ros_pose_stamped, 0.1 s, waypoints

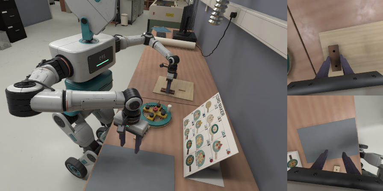R 484 -262 141, 0 0 -100, -100 1 0, 60. L 433 423 24, 0 0 -100, -16 99 0, 39. Base. Camera 690 -639 730, -32 74 -59, 89 45 8
right_pose: {position: {x: 0.4838, y: -0.2617, z: 0.1405}, orientation: {x: -0.704, y: 0.711, z: 0.001, w: 0.000}}
right_gripper: {position: 0.0598}
left_pose: {position: {x: 0.4332, y: 0.4231, z: 0.0243}, orientation: {x: 0.083, y: -0.997, z: 0.000, w: 0.000}}
left_gripper: {position: 0.0392}
base: {forward: 0.0000, left: 0.0000, turn_left: 0.000}

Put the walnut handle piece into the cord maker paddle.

right_pose: {position: {x: 0.4829, y: -0.2617, z: 0.1401}, orientation: {x: -0.706, y: 0.708, z: 0.001, w: 0.000}}
left_pose: {position: {x: 0.4332, y: 0.4230, z: 0.0323}, orientation: {x: 0.082, y: -0.997, z: 0.000, w: 0.000}}
left_gripper: {position: 0.0290}
base: {forward: 0.0001, left: 0.0000, turn_left: 0.000}
